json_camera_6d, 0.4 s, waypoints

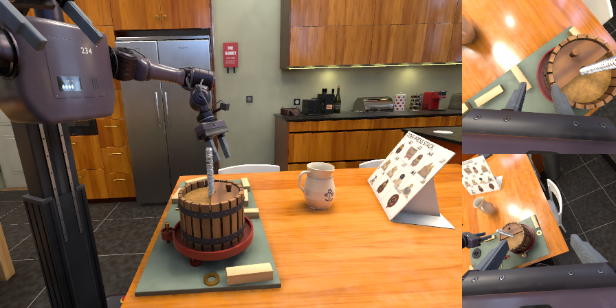R -259 -187 398, 64 73 23, -20 46 -87, 110. L -30 7 843, 37 93 -4, -63 21 -75, 44. Base. Camera 1265, -3 -97 -25
{"right": {"position": [-0.259, -0.187, 0.398], "rotation": [0.737, -0.511, -0.441, -0.203, 0.455, -0.867], "gripper": 0.110}, "left": {"position": [-0.030, 0.007, 0.843], "rotation": [0.684, -0.302, -0.664, -0.630, 0.214, -0.746], "gripper": 0.044}, "base": [0.000, 0.000, 0.000]}

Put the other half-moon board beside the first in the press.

{"right": {"position": [-0.259, -0.187, 0.398], "rotation": [0.737, -0.512, -0.441, -0.203, 0.455, -0.867], "gripper": 0.110}, "left": {"position": [-0.045, 0.028, 0.895], "rotation": [0.859, -0.398, -0.323, -0.234, 0.257, -0.938], "gripper": 0.044}, "base": [0.000, 0.000, 0.000]}
